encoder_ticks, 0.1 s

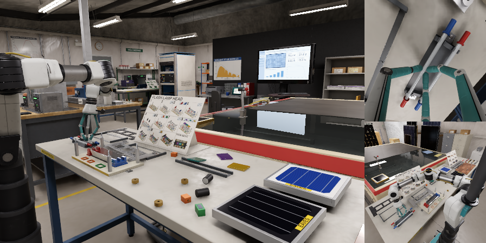R joints 94 -18 -110 59 -67 79 64, 390 279 27, -19 -3 -98, -97 -15 20, 9, tips 0 -14 199, 7 6 198, -8 6 198. Torso joints 380. Base. Camera -7 -1174 374, 59 79 -18, 80 -60 -2
3118,1845,799,2724,1288,2944,2773,9,0,-14,199,7,6,198,-8,6,198,380,0,0,2048

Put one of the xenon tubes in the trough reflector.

3130,1848,808,2729,1294,2953,2776,0,0,-11,198,5,3,197,-6,3,197,380,0,0,2048
